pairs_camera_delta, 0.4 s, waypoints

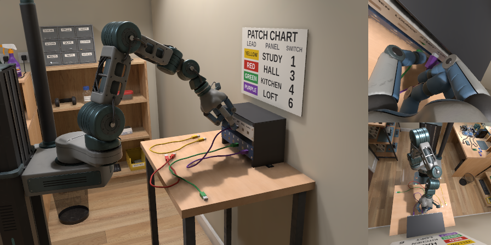R 176 10 1247, 62 76 19, 18 9 -98, 26, tips 0 -22 155, -15 0 130, 0 24 158, 23 0 97. Base. Camera 1372, -4 -95 -30

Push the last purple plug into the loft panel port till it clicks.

position x=+0 y=+0 z=+0 grip=-9 thumb thumb_x=+0 thumb_y=+4 thumb_z=+2 index index_x=-3 index_y=+0 index_z=-3 middle middle_x=+0 middle_y=-6 middle_z=-1 ring ring_x=+1 ring_y=+0 ring_z=+1
